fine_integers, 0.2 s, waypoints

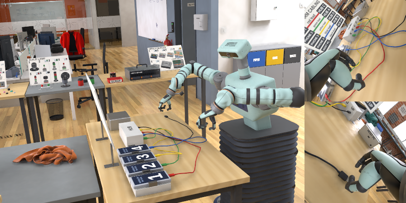R 492 -296 39, 0 0 -100, 99 12 0, 15, tips 14 20 90, 14 58 91, 6 36 62. L 495 328 131, 0 -1 -100, -82 58 0, 14, tips 14 -21 91, 14 -58 92, 5 -36 62. Base. Camera 1111 1612 696, -26 -92 -28, -96 28 -5
49171,-29631,3922,-20792,-23541,60,1489,1390,1993,9009,1410,5844,9129,567,3640,6224,49467,32845,13148,14450,-27877,93,1382,1408,-2054,9053,1406,-5777,9194,515,-3615,6223,0,0,0

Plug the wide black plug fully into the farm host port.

48963,-29101,2179,-20710,-23642,-66,1270,1390,2193,9009,1410,5644,9129,566,3640,6235,49476,32836,13143,14454,-27888,100,1356,1410,-2033,9054,1370,-5777,9184,509,-3661,6222,1,-1,0
